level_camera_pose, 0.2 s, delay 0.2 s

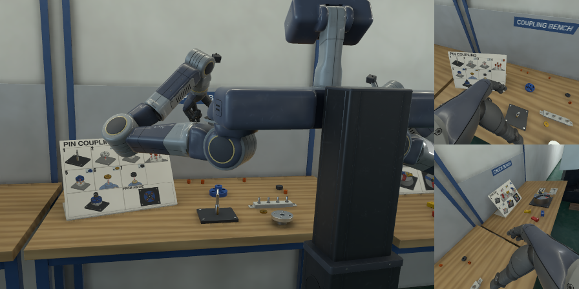R 519 205 1297, -46 67 58, 86 15 49, 96, tips 15 -12 123, 21 106 124, 4 106 125, -13 107 122, -28 104 102. L -25 166 1232, 49 82 30, 73 -19 -66, 96, tips 15 12 123, 23 -106 124, 6 -106 125, -10 -40 67, -21 -38 62. Base. Camera 548, 1 20 98, 100 -3 0
R630551574454567558586515549096t500500500i500500500m500500500r500500500l500500500 L494542558549582530573481434096t500500500i500500500m500500500r500500500l500500500 B500500500

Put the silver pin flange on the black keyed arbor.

R630551574454567558586515549075i495500500m501442468r502442476l505453498 Lr500500499l501500498
